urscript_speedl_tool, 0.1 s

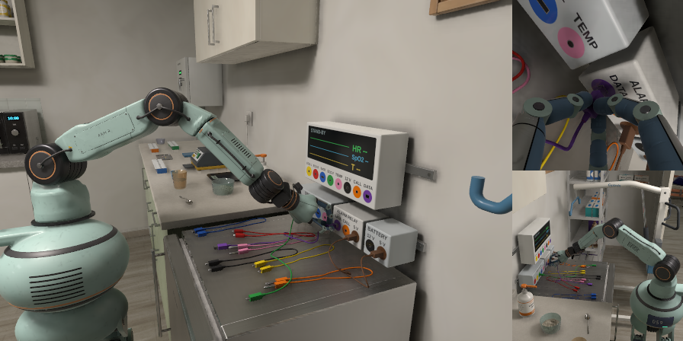R 222 398 920, 78 56 28, 55 -40 -73, 8, tips 0 -15 145, 3 2 141, -14 10 147. Base. Camera 483, 0 24 97, 100 0 0

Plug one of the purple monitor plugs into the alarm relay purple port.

speedl(in_tool([0.010, 0.006, 0.017, 0.00, 0.00, 0.00]), a=5)
rq_move(255)
set_thumb([0.000, 0.012, -0.007])
set_index([0.000, 0.000, 0.000])
set_middle([0.010, -0.010, -0.005])
set_base([0.000, 0.000, 0.00])
